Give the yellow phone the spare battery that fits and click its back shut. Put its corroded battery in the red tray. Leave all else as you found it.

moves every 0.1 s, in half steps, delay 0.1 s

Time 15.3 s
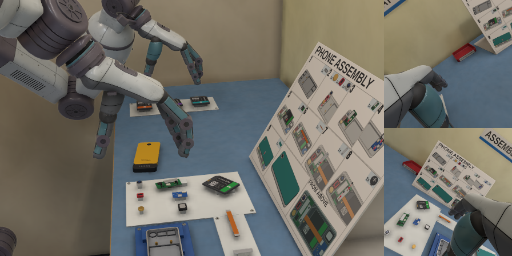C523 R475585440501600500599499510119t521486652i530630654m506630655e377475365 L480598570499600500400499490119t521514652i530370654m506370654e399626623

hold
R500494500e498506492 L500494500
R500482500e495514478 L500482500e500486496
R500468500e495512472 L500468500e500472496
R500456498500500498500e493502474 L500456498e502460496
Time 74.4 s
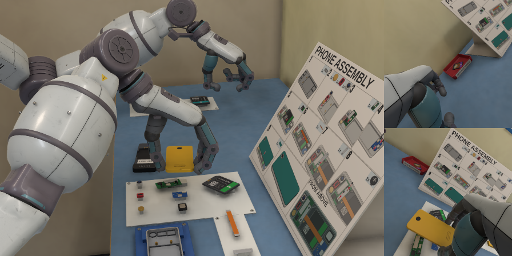C523 R490606464499600500600501502053t521520653i530593655m506594654e415602372 L515608572506600504403505523026t524474633i525410635m508445593e382599576

L413504562496470502500e425526519
L413504560496470504500e427524515
L413504562498470504500e427520515
L415502562498470502500
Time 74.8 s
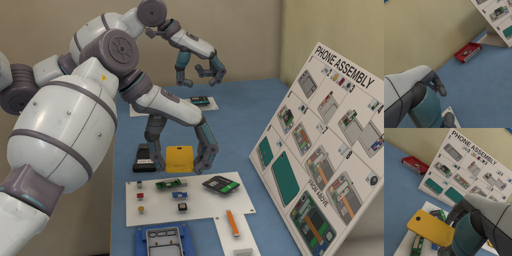C523 R490606464499600500600501502053t521520653i530593655m506594654e415602372 L498608584504600502400504503026t524474633i525410635m508445593e369604579

L420510558496472502500
L430518551496476502500
L452528536498482502500
L477534517
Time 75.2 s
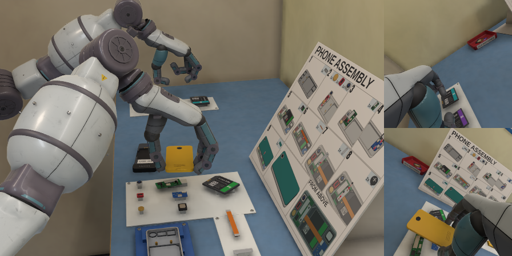C523 R490606464499600500600501502053t521520653i530593655m506594654e415602372 L481610596504600500402504483026t524474633i525410635m508445593e354608581

L496526504
L500512502
hold
hold
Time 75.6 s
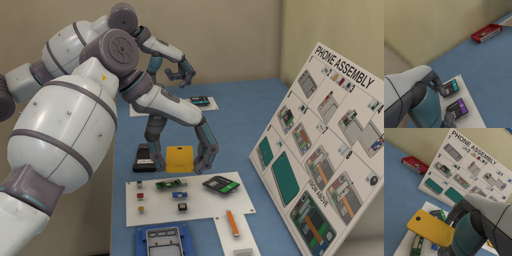C523 R490606464499600500600501502053t521520653i530593655m506594654e415602372 L479615598503600500402503479026t524474633i525410635m508445593e350609580

L500504500
L504516498500498500500
L506530496
L506538496500496500500
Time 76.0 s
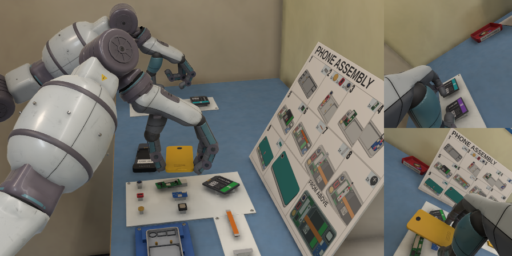C523 R490606464499600500600501502053t521520653i530593655m506594654e415602372 L479617598503600500402503478026t524474633i525410635m508445593e349610579

L504540498
L502534498500498500500
L500526500
L500516500
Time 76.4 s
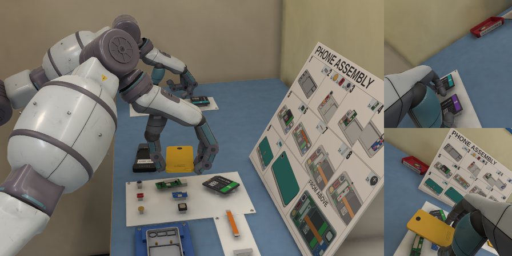C523 R490606464499600500600501502053t521520653i530593655m506594654e415602372 L480625597503600500403503477026t524474633i525410635m508445593e348612576

hold
L500500500
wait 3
Lt500498500i500502500
Lt500495500i500505500
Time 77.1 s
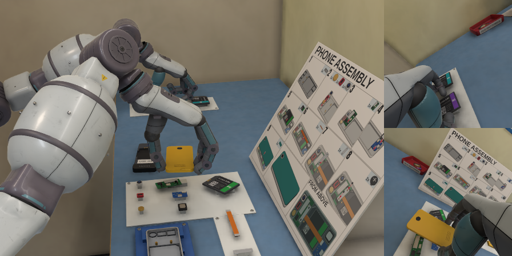C523 R490606464499600500600501502053t521520653i530593655m506594654e415602372 L480626597503600500403503477025t524474633i525410635m508445593e348612576

hold
Lt500496500i501505500
Lt500500499i500502499
L502500500t500498498i501503498m500500498
L502500500m500500496
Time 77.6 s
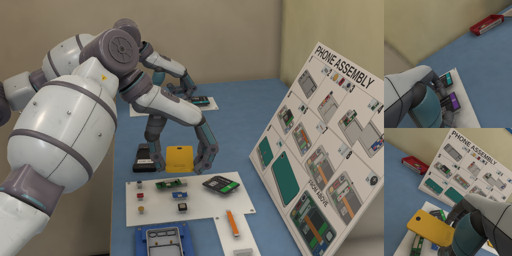C523 R490606464499600500600501502053t521520653i530593655m506594654e415602372 L480626597503600500403503477021t524471634i525414636m508445593e348612576

L500494500t500496499i500504499
L500488500i500505499m500500496
L500476500t500496499m500500496
L500468500t500495498i501507498m500500496
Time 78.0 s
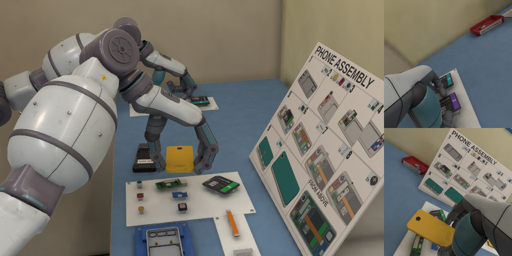C523 R490606464499600500600501502053t521520653i530593655m506594654e415602372 L480624597503600500403503477021t524471633i525414635m509445588e349612577

L500464500t500494498m500500496
L500468500
L500480500t500493498i501508497m500500497
hold
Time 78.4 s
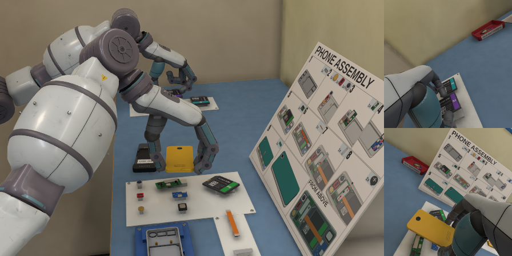C523 R490606464499600500600501502053t521520653i530593655m506594654e415602372 L480618597503600500403503476021t524471633i525414635m509445584e350610578

L500500500t501491498i502509497m500499497
hold
Rt502506500i499495499 L500498500
L498488494
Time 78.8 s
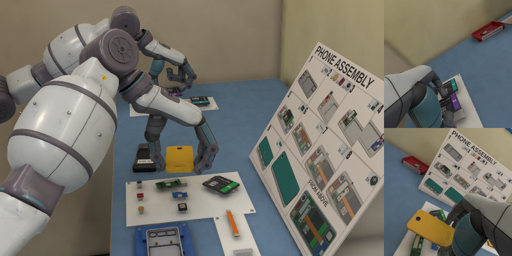C523 R490606464499600500600501502053t521520653i530593655m506594654e415602372 L480617597503600500403503477021t524471634i526414635m509444580e350610579

L497480482498502500500i501509497m500500498
L494486454496506500500
L489498426496508500500e495518472
L486504407494508500500
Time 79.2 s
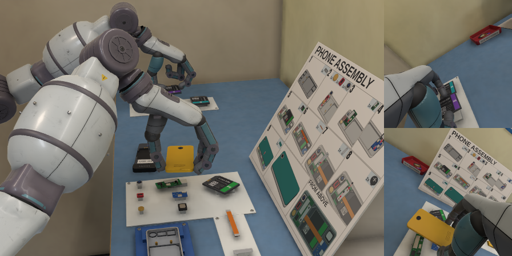C523 R490606464499600500600501502053t522520653i529593655m506594654e415602372 L479614593503600499402503478021t525471634i526414636m509444579e351610578

Rt500507499 L486502401494508500500
L484504399494508500500
L484504399492508498500
L485504397492510500500
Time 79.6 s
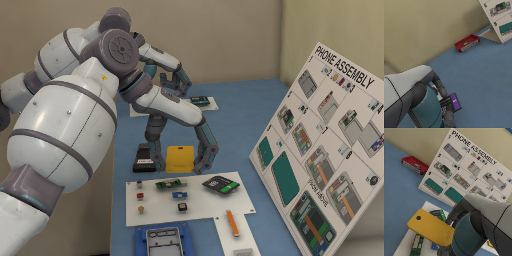C523 R490606464499600500600501501052t522521653i529593655m506594654e415602372 L475615569503600494401502485021t525471634i526414636m509444578e348617568

L486502399494510500500
L486504399492508500500
L484504401492508500500e498524454
Rt499506499 L484504401492508500500
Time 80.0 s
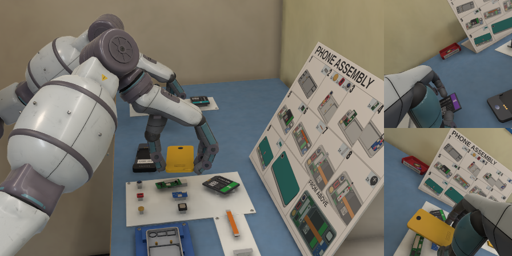C523 R490606464499600500600501502052t522521653i529593655m506594654e415602372 L472615549503599490400502490021t525471634i526414636m509444578e347620563

L486504399494510500500
L486502399494510498500
L486504403492508498500
L489516420494506500500
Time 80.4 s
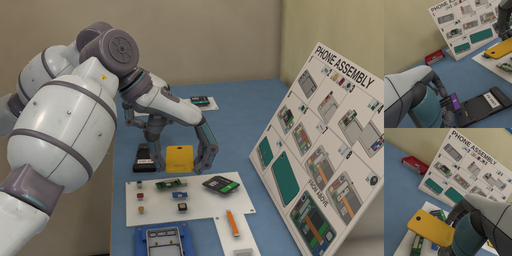C523 R490606464499600500600501501053t521520653i529593655m506594654e415602372 L469616527503599485400503497021t525471634i526414636m509444578e347624553

L491528442496506500500
L495532468
L498532490
L500520500
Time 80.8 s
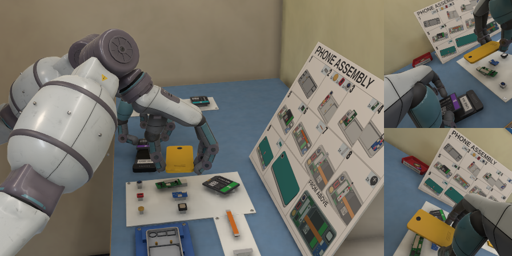C523 R490606464499600500600501502053t521520653i529593655m506594654e415602372 L467621514503598483400503501021t525471634i526414636m509444578e344627547

hold
hold
L500506502500500502500
L500512502502498504500
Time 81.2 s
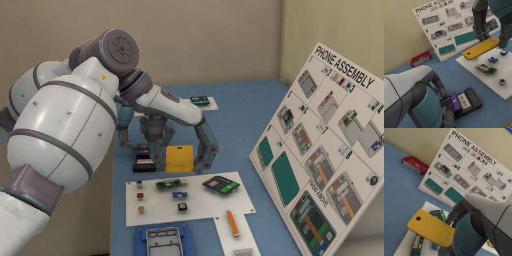C523 R490606464499600500600501502053t521520653i529593655m506594654e415602372 L467623513503598482400503501021t525471634i526414636m509444578e343627547

L500510502
L500502500502500500500
hold
hold
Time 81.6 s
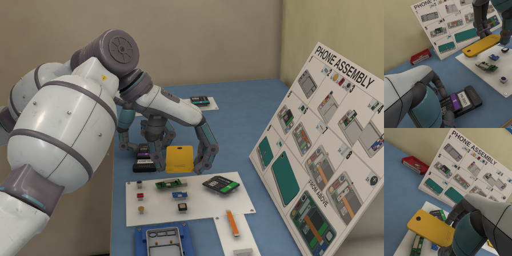C523 R490606464499600500600501502053t521520653i529593655m506594654e415602372 L467625514501599483400501500021t525471634i526414636m509444578e343627547

L500502502
L500504502
L500504500502500500500
L500502498506500500500
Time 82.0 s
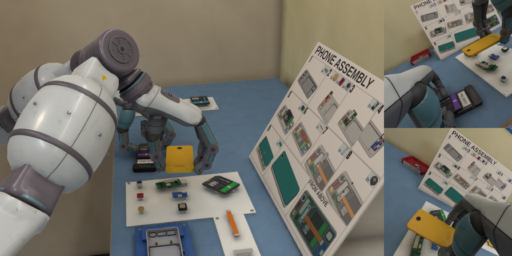C523 R490606464499600500600501502053t521520653i529593655m506594654e415602372 L467626514501599484400501500021t525471634i526414636m509444578e342627547

L500502498508500500500
L500502498506500500500
L500502500504500500500
hold
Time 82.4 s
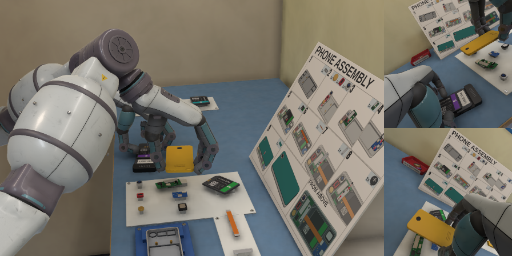C523 R490606464499600500600501502053t521520653i529593655m506594654e415602372 L467626514502599488400502500021t525471634i526414636m509444578e343627547

hold
L500502502496500500500
L500504502494500502500
Rt501506500
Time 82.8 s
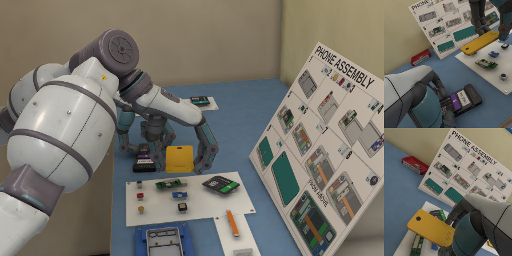C523 R490606464499600500600501502053t521520653i529593655m506594654e415602372 L467626514502599487400502500021t525471634i526414636m509444578e343627547

L500502500498500500500
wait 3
Lt501493498i500507498
Lt500498499i500502499
L498504498t500501500i500499500
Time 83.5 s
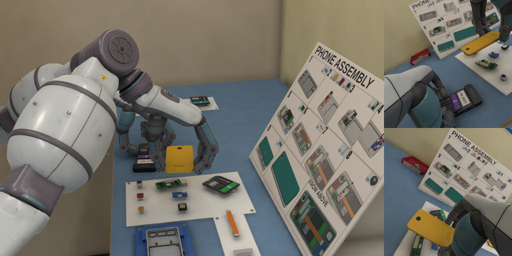C523 R490606464499600500600501502053t521520653i529593655m506594654e415602372 L467626514501599486400501500021t525471634i525414636m509444578e343627547

hold
L500502500t500502500i500499500
Lt500502500i500499500
Lt500502500i500497500
Lm500500501
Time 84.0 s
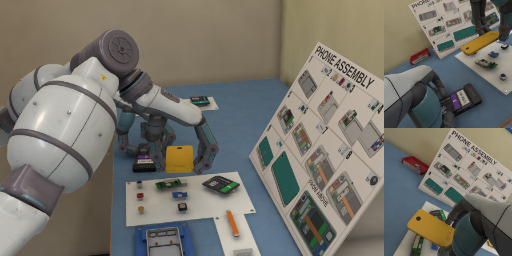C523 R490606464499600500600501502053t521520653i529593655m506594654e415602372 L466627514501599486400501500024t524473634i526412635m509444578e342627547

Lm500501506
L500498500m500502509
L500494500502500500500m500502509
L500490498508500500500i499500500m500500508
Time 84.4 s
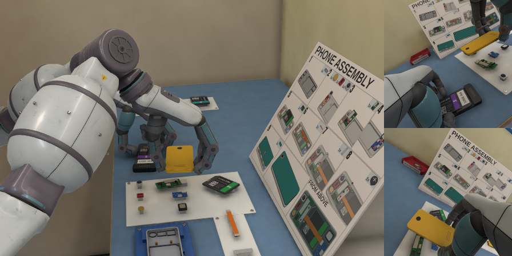C523 R490606464499600500600501502053t521520653i529593655m506594654e415602372 L466626514501599486400501500025t525473634i526410635m509446585e342627547

L500488496514500497500m500499506
L502488496518500497500t500500499
L504488496518500499500t499497499i500502499
L502494498512500499500t500494500i501505500
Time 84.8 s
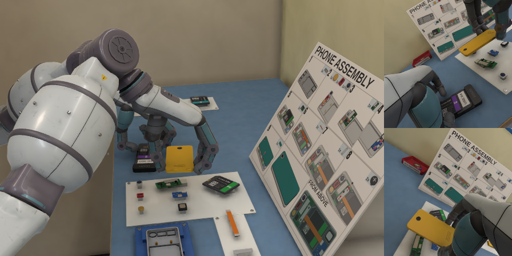C523 R490606464499600500600501502053t521520653i529593655m506594654e415602372 L467624514503600496400503501025t524474633i525410635m509446592e344626548

L500502498t500495500
L500506500i500505500
L500506500i500504500
L500510500t500499500
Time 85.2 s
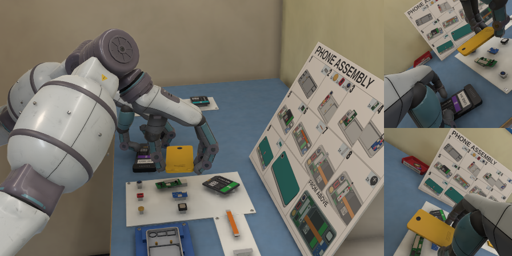C523 R490606464499600500600501502053t521520653i529593655m506594654e415602372 L467624514503600500400503501017t524468633i525416635m509445593e346626548

L500516500t500498500
L500522500t500500499i500502500
L500526500t500498499i501504499m500500498
L500532500t500495498i501506498m500501496
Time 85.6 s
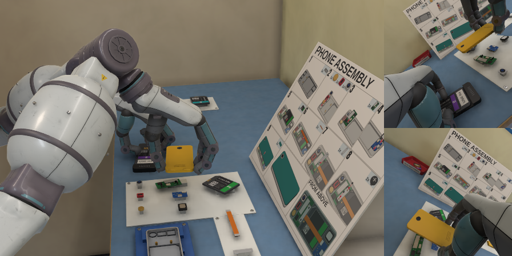C523 R490606464499600500600501502053t521520653i529593655m506594654e415602372 L467627514503600500400503501015t524467632i526418634m509445593e344626548

L500536500i501506499
L502528500i500503500m500500496
L502516502t501499503i500500502m500500497
L500502500t500502503i499497502m500500499
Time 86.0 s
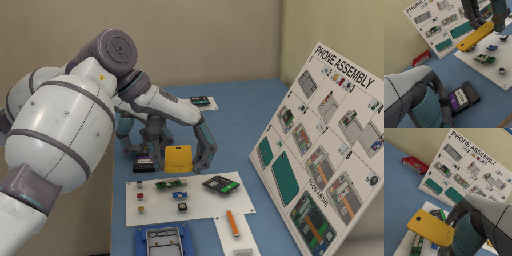C523 R489606464499600500600501502053t521520653i529593655m506594654e415602371 L467627513504600500400504501006t524462629i527425631m509446588e343626548

L500490500t500505503i498492503m500500503
L500474500t500507502i498490503m500500506
L500460500t500506502i499492502
L500462500
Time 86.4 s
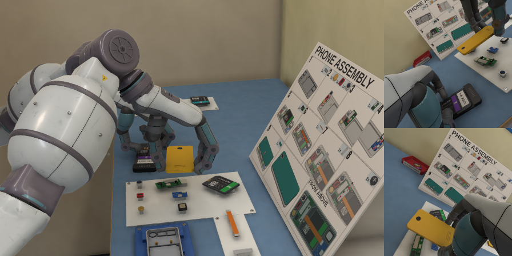C523 R490606464499600500600501502053t521520653i529593655m506594654e415602372 L467624514503600500400503501015t524467632i526417635m509446591e345626548

L500472500t500502501
L500486500
hold
L500500500
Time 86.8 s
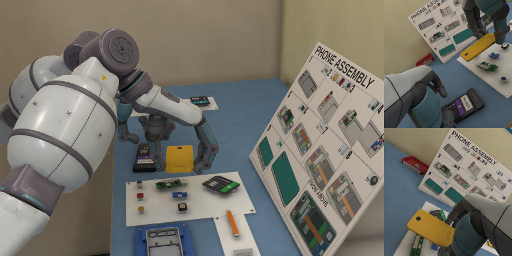C523 R490606464499600500600501502053t521520653i529593655m506594654e415602372 L467619513503600500400503501019t524469633i525414635m509446593e349625548

hold
R500500502 L500498502t500502500i500499500
R497502514 L500488506t500506500i499495500
R489506530502502500500 L501472512t499509503i498492503
R480510555 L501450524t496510509i498490508
R473514577502502500500 L500434538t496507510i498495507
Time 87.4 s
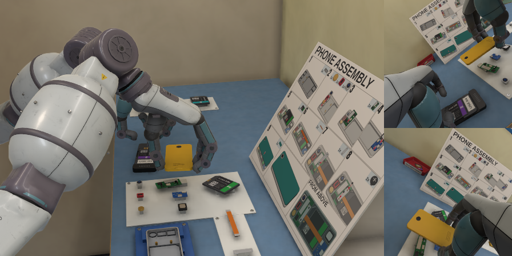C523 R488607469499600501600501501053t521520653i529593655m506594654e415604377 L467614515503600500400503501029t524476635i524408637m509446593e352624550

R470514591502502500500e507512570 L499436560t499504506i499496506
R468516597e505512572 L499450578e520480537
R470514595502502498500e501512572 L500468592500500502500
R472516583504502498500e497512566 L498484598
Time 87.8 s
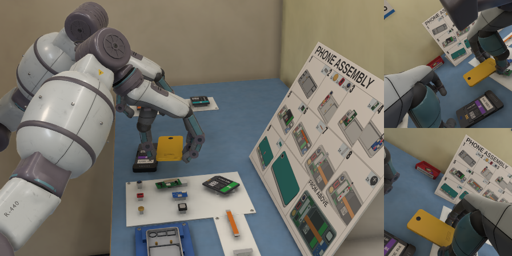C523 R483609486499600502600501500053t521520653i529593655m506594654e416606389 L467603527503600500400503501037t522482643i523402645m509446593e356621556

R480520555e494510540 L498492600
R491524526 L498494600
R498516508 L500494594t500501501
L500496584
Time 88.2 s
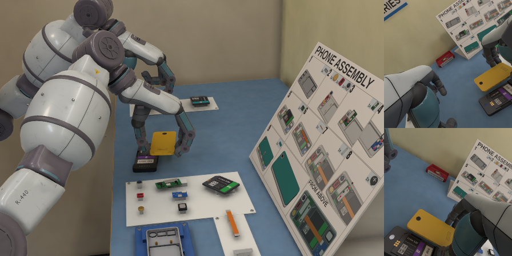C523 R478614499500600503600500499053t521520653i529593655m506594654e415608398 L467600549502600500400502501037t522482643i523402645m509446593e353617566

Rt501507499i501495499 L499496564
R500500500 L500496542
L501500520
hold
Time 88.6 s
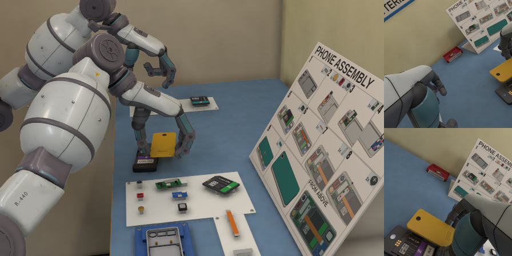C523 R478614499500600504600500499052t521520653i530593655m506594654e415608398 L467599563502600500400502501038t522482644i523402645m509446593e351614573

hold
hold
R490504506
R479506513498500500500
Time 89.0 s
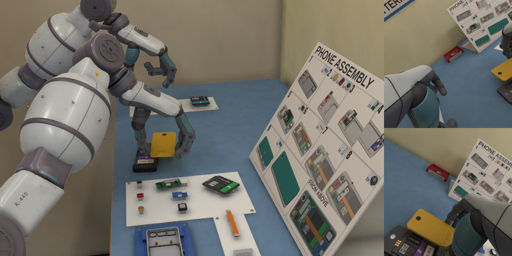C523 R478614499500600504600500499052t521521653i530593655m506594654e415608398 L467600563502600500400502501038t522482644i523402645m509446593e350614573

R467510521496500500500
R461512528494502500500
R463516524494502500500
R471516515496500500500
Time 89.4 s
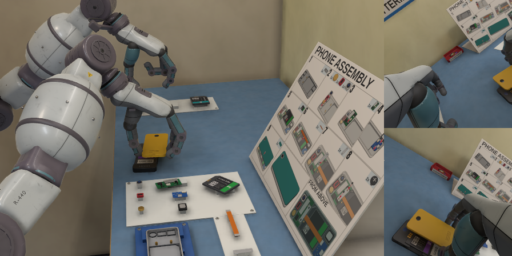C523 R472616503500600501600500498052t521521653i530593655m506594654e413610402 L467600563502600500400502501038t522482644i523402645m509446593e350614573

R482518507
R490516504
hold
R498504500
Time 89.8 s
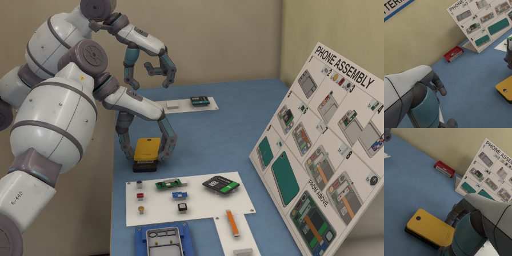C523 R468620505500600499600500498052t521521653i530593655m506594654e411612404 L467600563502600500400502501038t522482644i523402645m509446593e350614573

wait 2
R500500500
hold
R500502500e506496496
R500506500
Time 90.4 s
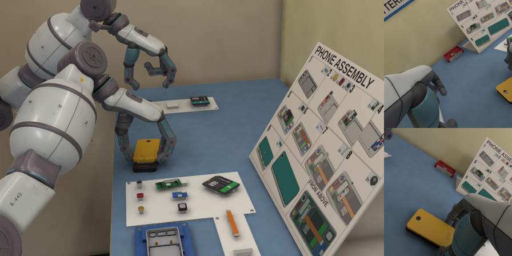C523 R468621505500600499600500498052t521521653i530593655m506594654e410612404 L467600563502600500400502501038t522482644i523402645m509446593e350614573

R500508498
hold
R500502498
R500502500502500500500
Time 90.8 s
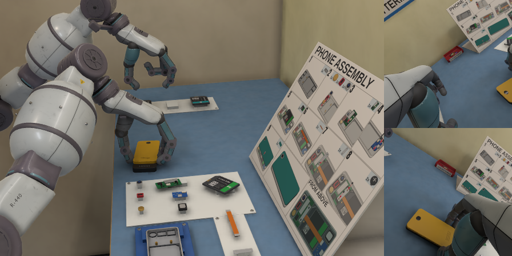C523 R468622505500600499600500498052t521521653i530593655m506594654e411612403 L467600563502600500400502501038t522482644i523402645m509446593e350614573

R500504500
R500504498502500500500
R500504500502500500500
R500506500502500500500 L500500500
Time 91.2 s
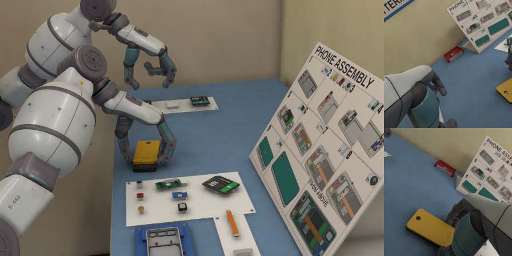C523 R468622505500600501600500498052t521521653i530592655m506594654e410612402 L467600563502600500400502501038t522482644i523402645m509446593e350614573

R500506500502500500500
R500508500502500500500
hold
hold
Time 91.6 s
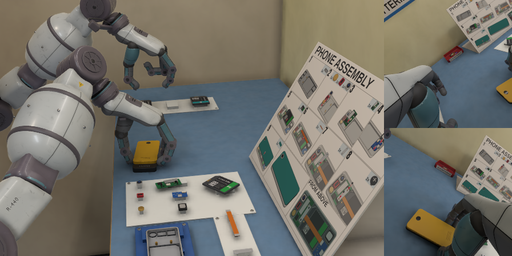C523 R468622505501600502600499498052t521521653i530592654m506594654e409612402 L467599563502600500400502501038t522482644i523402645m509446593e350614573

R500502500
R500500500
R500500502
hold
R500504502
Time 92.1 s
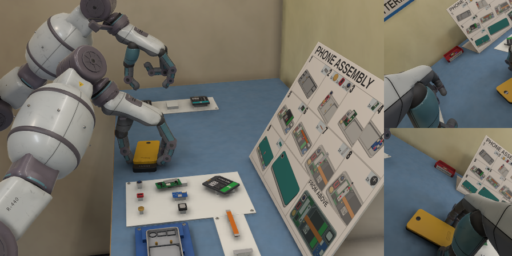C523 R468622505500600502600500498052t521521653i530592654m506594654e409612402 L467600563502600500400502501038t522482644i523402645m509446593e350614573

R500504500502500500500t502506500
R500504500
R500504500502500500500
R500504500502500500500
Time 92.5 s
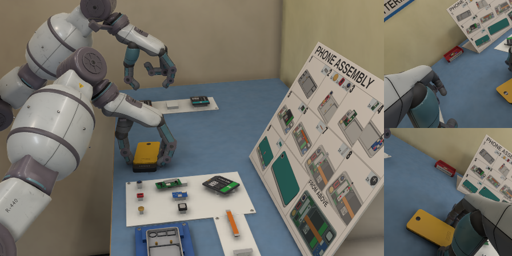C523 R468623505500600503600500498053t522520653i530592654m506594654e409613401 L467599563502600500400502501038t522482644i523402645m509446593e350614573

hold
R500504500502500500500
hold
hold
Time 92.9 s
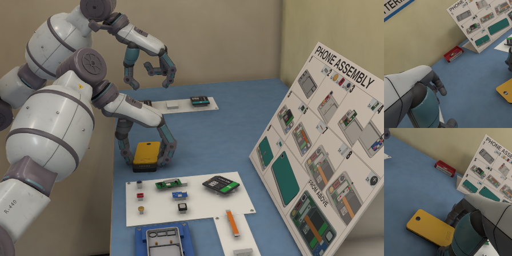C523 R468623505501600504600499498053t522520653i530592654m506594654e408613401 L467599563502600500400502501038t522482644i523402645m509446593e350614573

R500502500t501514498i499492499m500497500
R500498500i499491499
Rt500504500i500497500m500499500
R500496502t500499500i501500500m500500499
Rt500498500i501501500m500501500
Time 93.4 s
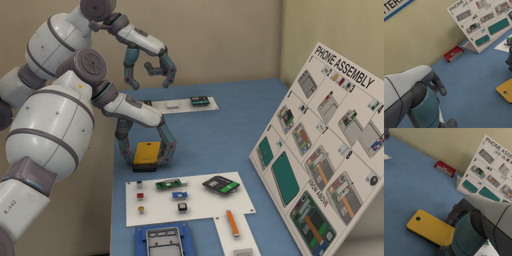C523 R468623505501600504600499498052t522521653i530593655m506594655e408613401 L467600564502600500400502501038t522482644i523402645m509446593e350614573

R500494500t500498500
R500486500i500501500m500502500
R498478502t501497500i500503500m500503500
R487480515498500500500t501497500m500504500
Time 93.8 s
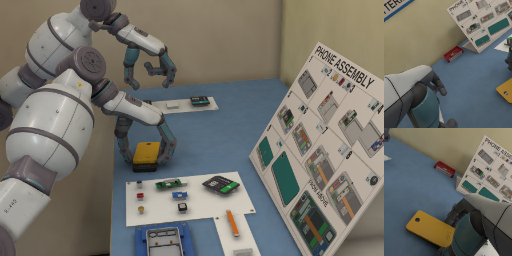C523 R468621505501600505600500498056t522518653i531594655m506595654e409613401 L467600563502600500400502501038t522482644i523402645m509446593e350614573

R471488527496498500500t500498500i500504500
R462494536494498500500i499503500e503496534
R460498540494498500500t499500500e502496536
R467500533496498500500e499498532
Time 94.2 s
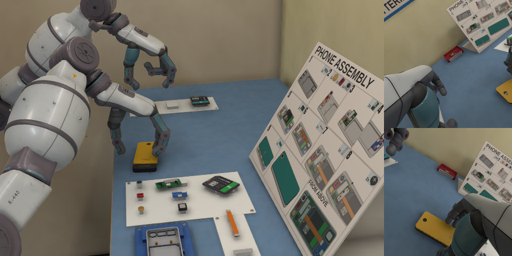C523 R462618510500600502600500499062t522516653i530598655m506599654e409612407 L467600563502600500400502501038t522482644i523402645m509446593e350614573

R473502523
R486500511t500501500
hold
hold
